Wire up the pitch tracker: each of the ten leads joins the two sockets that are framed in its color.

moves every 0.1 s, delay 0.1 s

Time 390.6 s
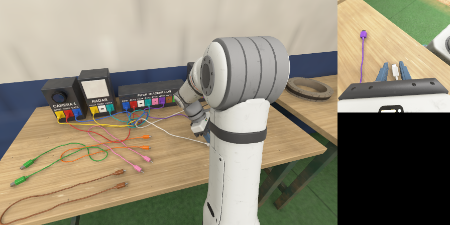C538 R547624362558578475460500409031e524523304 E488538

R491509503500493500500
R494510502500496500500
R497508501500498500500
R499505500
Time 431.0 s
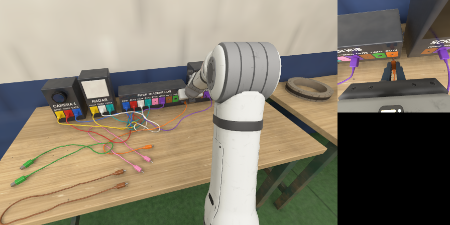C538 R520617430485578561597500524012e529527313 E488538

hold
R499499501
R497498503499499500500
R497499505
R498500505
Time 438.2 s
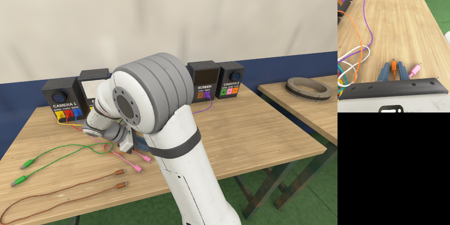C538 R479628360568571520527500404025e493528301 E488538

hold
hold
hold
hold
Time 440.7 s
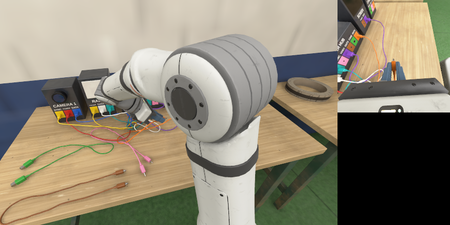C538 R498597374562570534547500412012e513519288 E488538

R529492520500490500500
R529496520500490500500
R529498521500489500500
R529499521500489500500
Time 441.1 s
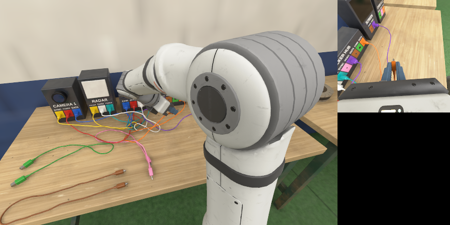C538 R509595381557571541559500419012e520518284 E488538

R530500521501489500500
R530500520501489500500
R529499520501489500500
R529499520500488500500
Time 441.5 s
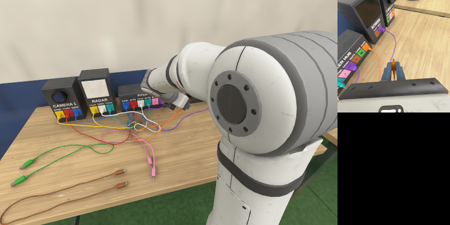C538 R523595392548570552573501431012e524517282 E488538

R529500521500488500500
R529500521501488500500
R529499520501488500500
R529499520501488500500
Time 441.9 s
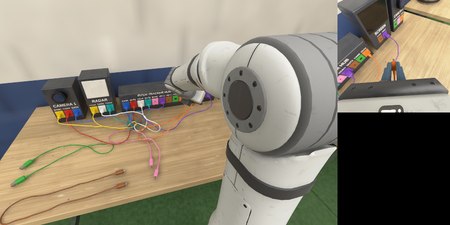C538 R534595399540570559583500444012e527517281 E488538

R529499520501489500500
R529499520500489500500
R529499520500488500500
R529500521501488500500
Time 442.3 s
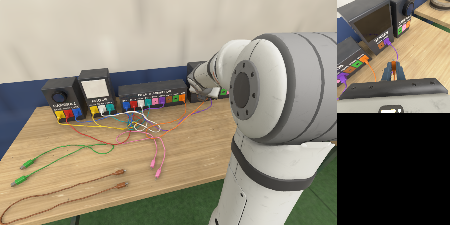C538 R547595408528571565591501459012e529517285 E488538

R529500521501489499500
R530499520500489499500
R530499520500489499500
R531499520501489499500
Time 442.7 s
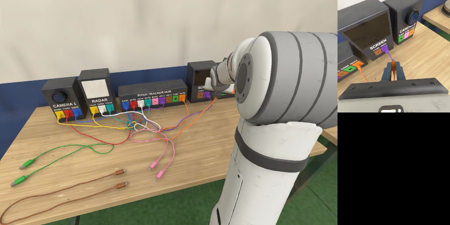C538 R561595418516570569597501477012e533519292 E488538

R530499520501489499500
R529499520500489500500
R529500520500489500500
R529501520501490500500
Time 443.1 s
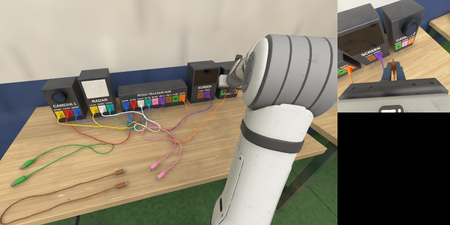C538 R572595426506570571600501491012e540522301 E488538

R528501520501490499500
R528502520500490499500
R528505520500491500500
R528507520500492500500
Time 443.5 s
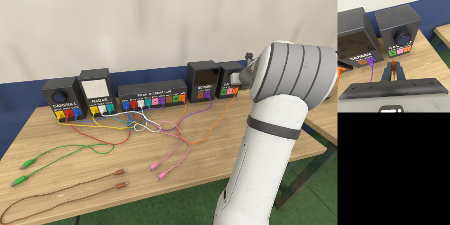C538 R585597435494570571600501507012e549528312 E488538

R527511519500492500500
R526515518501492500500
R524519517501493500500
R521522516500494500500
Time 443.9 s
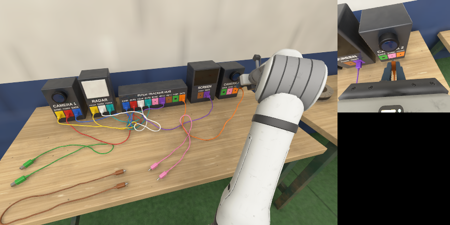C538 R595602442487569571598501517012e559537322 E488538

R516525515500494500500
R511526514500495500500
R505522511
R501518508500499500500
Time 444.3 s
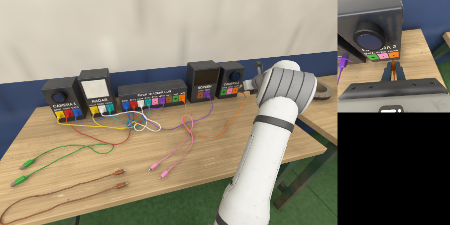C538 R600614448482570569597501524012e566546330 E488538

R498512506
R498508506
R499503503
hold
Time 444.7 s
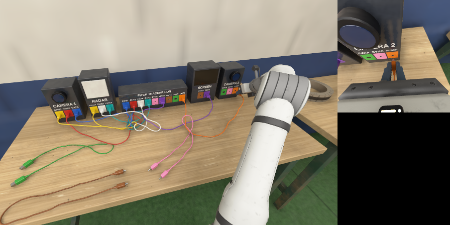C538 R600617450482570569597501524012e566549333 E488538

R500500500
hold
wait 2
R498499502501499499500
R497498505
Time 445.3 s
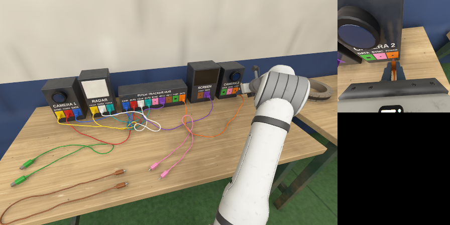C538 R599617451482569570597500525012e566549333 E488538

R497499506
R499499505
R499500504
R499499504
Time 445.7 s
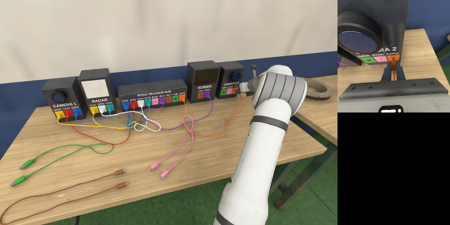C538 R599617453482569570597500525012e566550334 E488538

R499499505
R499499506501500500500
R498500508
R497500509
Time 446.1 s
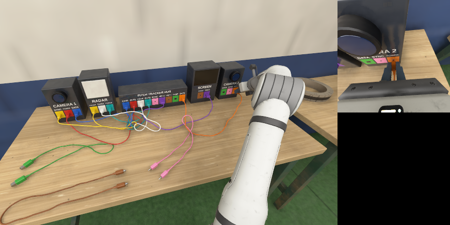C538 R598616455482570569597500525012e566551336 E488538

R497501510
R496501511502500500500
R496501511
hold
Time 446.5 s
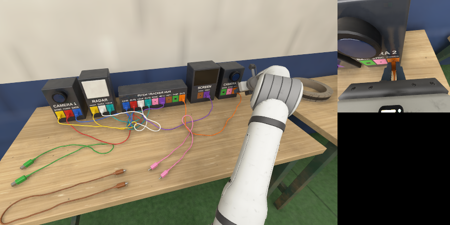C538 R598616456482570570597500525012e566552336 E488538

R497501508502500501500
hold
hold
R498500505
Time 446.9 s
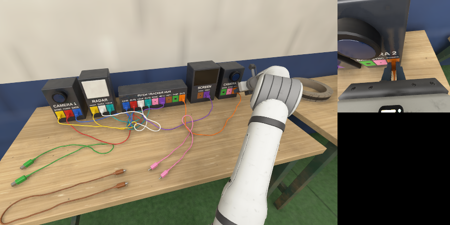C538 R598616456482569570597500525012e566552337 E488538

R498500503501500500500
R499500501
R499500499500500500500
R499500498
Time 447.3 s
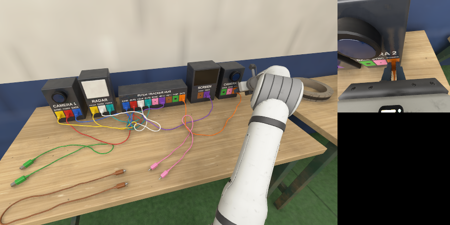C538 R598616455482569570597500525012e566551335 E488538

hold
hold
R500499499500500500500
hold
hold
hold
R500499500
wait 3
R500499500500500500510
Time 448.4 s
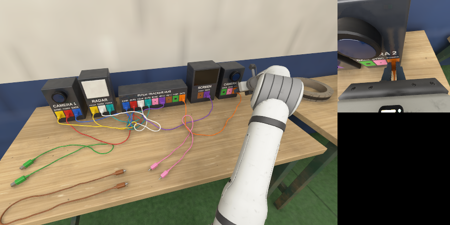C538 R598616455482569570597500525012e566551335 E488538

hold
R500500499
hold
R500498498
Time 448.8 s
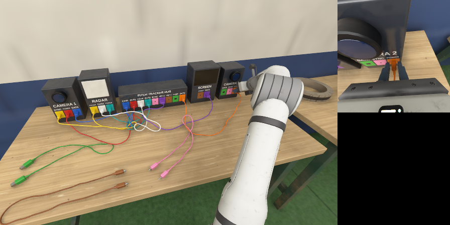C538 R598616455482569570597500525022e566551335 E488538

R500491493
R498485484499498500500
R489482471499494500500
R478485461500490500503
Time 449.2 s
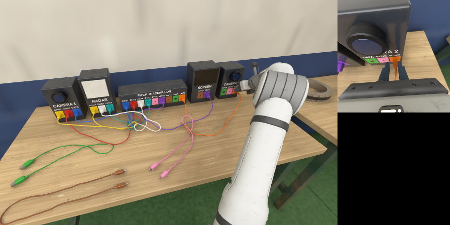C538 R595611446478569569595500530022e564545330 E488538

R467490455500486500500
R461496454499483500500
R460499454499480500500
R460500453499478500500
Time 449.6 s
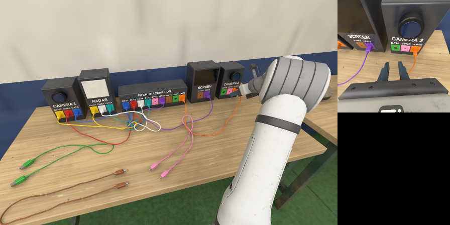C538 R581609429464570562586499550025e558534318 E488538

R460500453500476500500
R459500453500474500500
R459500454499473500500
R459500454499472500500
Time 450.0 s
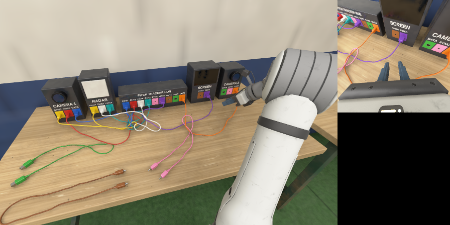C538 R564609409445570546563499578025e554528310 E488538

R460500453499471500500
R460500453499471500500
R459500453499471500500
R459500453499470500500
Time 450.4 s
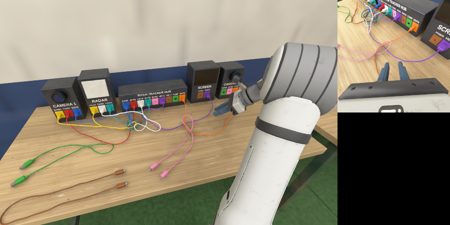C538 R545609387431570516521499598025e548525305 E488538

R459499453499470500500
R460499453499471500500
R460500453500472500500
R460500453500472500500
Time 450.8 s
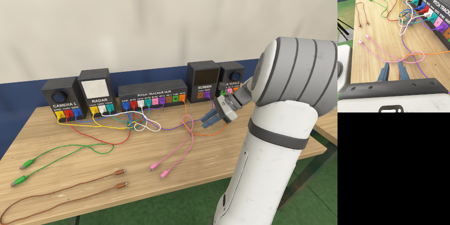C538 R528609367431571487480499598025e541522300 E488538

R459500453499473500500
R460500453499475500500
R460500453500477500500
R460501453500478500500
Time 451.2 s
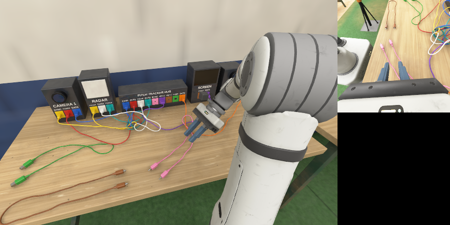C538 R513609349439571465451500587025e534519292 E488538

R461504454500480500500
R464507458500483500500
R471512465500487500500
R479517475500491500500
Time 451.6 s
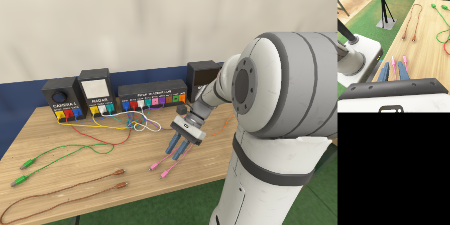C538 R498612332449571452431500572025e529517284 E488538

R489517487
R496514495500498500500
R499507499
R499502500
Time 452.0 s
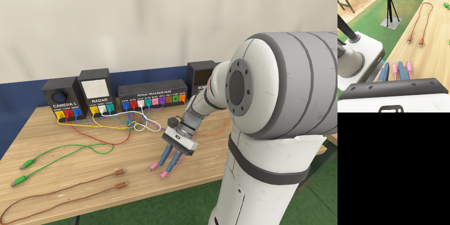C538 R495618328452571449427500569025e528518286 E488538

R500500500
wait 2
R500501500
R500505501
R500509501499500500500
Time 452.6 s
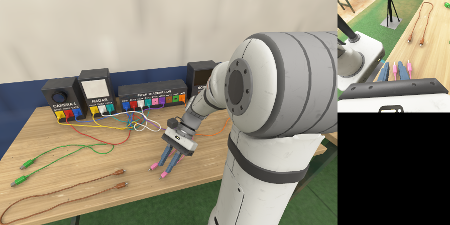C538 R495619328451571449427500569025e528518287 E488538

R500514501
R500517501
R500517501
R500513500
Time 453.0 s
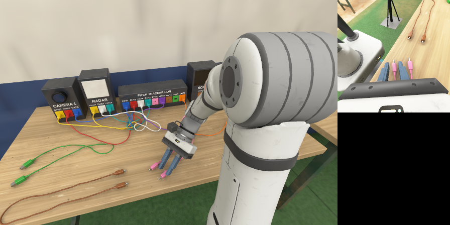C538 R495625328451571448427500569025e527519293 E488538

R500509500
R500505500
hold
R500502500
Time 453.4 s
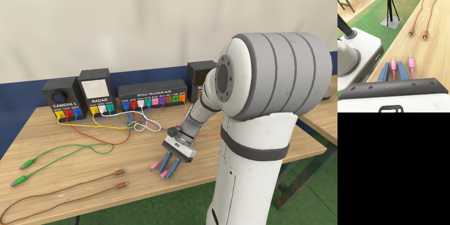C538 R495628329451571449427500569025e527520295 E488538

R500502500500500499475
hold
hold
hold
hold
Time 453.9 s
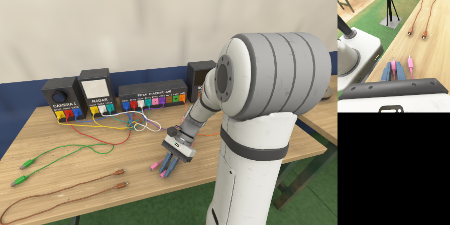C538 R494628329451571449428500569012e527520295 E488538

hold
R501501499
R501498499
R501492499
R500482499
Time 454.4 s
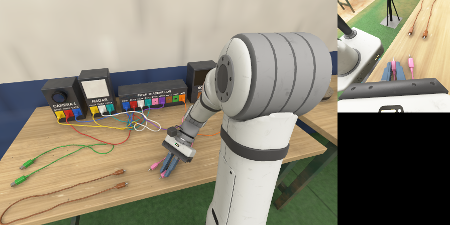C538 R495627329452571449427501569012e527519293 E488538

R500475500
R500476500
R500482500
R500490500
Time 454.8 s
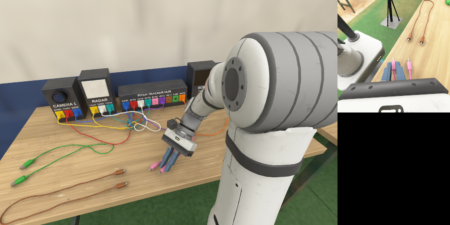C538 R495618328452571449427501569012e528518286 E488538

hold
hold
hold
R505494506500502501500
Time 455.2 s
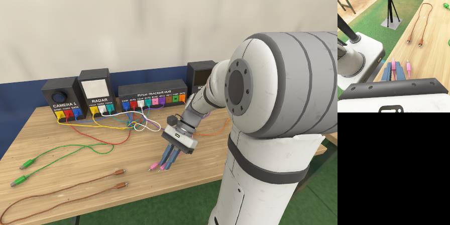C538 R495616328452571449427501569012e528518286 E488538

R512487514500505501500
R522481526500510500500
R530478536500515500500
R536481543500519500500
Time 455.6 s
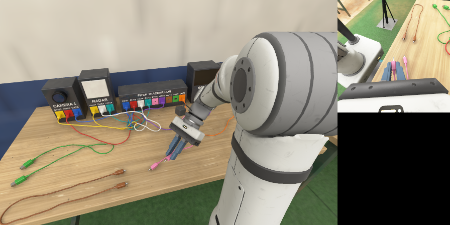C538 R505608341443571458441500581012e530518287 E488538

R539487546500521500500
R540493548500523500500
R540498549500526500500
R540500549500528500500
